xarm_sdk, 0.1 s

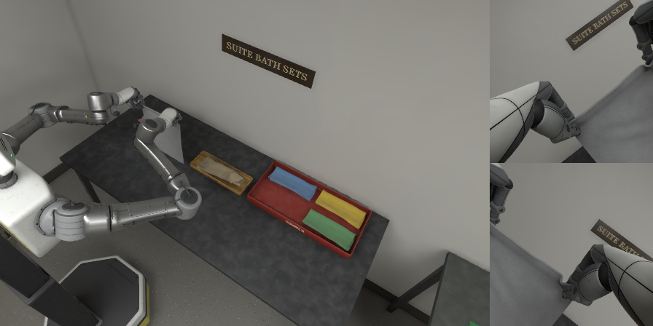R 722 -106 375, 50 7 -87, 86 11 50, 0, tips 17 39 136, 18 56 136, 7 48 68, -11 47 60. L 722 105 373, 49 -8 -87, -86 11 -50, 0, tips 17 -39 135, 18 -56 136, 7 -48 68, -11 -46 60. Base. Camera -66 -941 1433, 56 31 -77, 54 -84 6
right.set_servo_cartesian([722.2, -105.8, 375.1, 149.9, 0.0, 97.5])
right.set_gripper_position(0)
right.move_thumb(16.6, 39.4, 135.5)
right.move_index(17.8, 55.9, 135.8)
right.move_middle(7.1, 48.4, 67.8)
right.move_ring(-10.7, 47.0, 60.2)
left.set_servo_cartesian([722.3, 105.3, 373.2, -150.2, -0.8, -98.0])
left.set_gripper_position(0)
left.move_thumb(16.6, -39.4, 135.3)
left.move_index(17.9, -55.8, 135.7)
left.move_middle(7.1, -48.3, 67.7)
left.move_ring(-10.8, -46.4, 59.9)
base.move(0.0, 0.0, 0.0)

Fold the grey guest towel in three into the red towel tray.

right.set_servo_cartesian([722.3, -107.1, 374.3, 150.1, -0.1, 97.7])
right.move_thumb(19.6, 66.4, 124.5)
right.move_index(21.8, 31.7, 125.3)
right.move_middle(7.1, 47.7, 68.4)
right.move_ring(-10.7, 46.3, 60.6)
left.set_servo_cartesian([722.6, 104.2, 375.7, -149.7, -0.2, -98.3])
left.move_thumb(19.6, -65.6, 125.1)
left.move_index(22.5, -31.9, 125.2)
left.move_middle(7.1, -48.1, 67.9)
left.move_ring(-10.8, -46.3, 60.2)
base.move(0.0, 0.1, 0.0)
